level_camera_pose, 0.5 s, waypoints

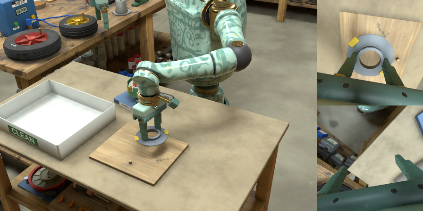R -272 585 1575, 0 100 0, 40 0 -92, 110. L -55 740 967, 0 100 -1, -63 -1 -78, 56. Base. Camera 826, -2 55 83, 100 4 0
R432646644500600500540500408110 L486685492500600499437499422056 B500500500

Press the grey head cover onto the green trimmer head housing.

L480673531501600500406501465046
